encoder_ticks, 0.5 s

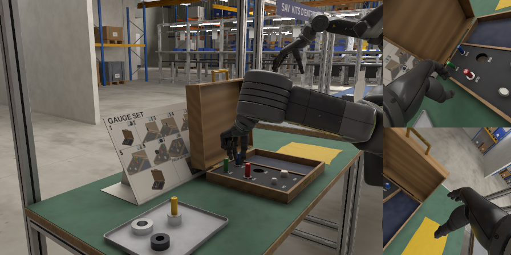R joints 7 131 26 102 -60 68 -152, 436 -334 389, 0 0 -100, 100 0 0, 96, tips 15 -12 123, 21 106 124, 4 106 125, -13 107 122, -28 104 102. L joints 122 47 -116 121 73 -45 48, 466 104 121, 2 -2 -100, -81 59 -3, 35, tips 15 -22 124, 24 -72 126, 6 -72 125, -10 -41 61, -21 -40 55. Torso joints 216. Base. Camera 44 1071 473, 51 -83 -23, -85 -53 0
2125,3536,2345,3203,1362,2824,316,96,15,-12,123,21,106,124,4,106,125,-13,107,122,-28,104,102,3435,2584,732,3428,2877,1534,2590,35,15,-22,124,24,-72,126,6,-72,125,-10,-41,61,-21,-40,55,216,0,0,2048

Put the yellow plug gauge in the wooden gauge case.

2126,3536,2346,3202,1362,2825,316,96,15,-12,123,21,106,124,4,106,125,-13,107,122,-28,104,102,3461,2772,697,3345,3076,1536,2213,36,15,-21,124,24,-72,126,6,-72,125,-10,-40,65,-20,-38,58,216,0,0,2048
